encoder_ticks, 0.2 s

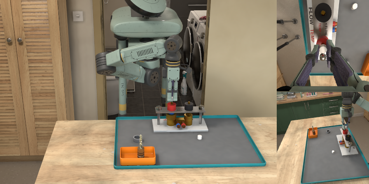R joints 45 113 -62 104 -60 109 -20, 623 94 160, 0 0 -100, 100 0 0, 17. Torso joints 579. Base. Camera 2307 -104 879, -92 2 -38, 3 100 0
2563,3330,1341,3233,1368,3286,1815,17,579,0,0,2048

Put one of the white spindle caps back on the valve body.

2565,3325,1338,3240,1364,3281,1817,0,579,0,0,2048
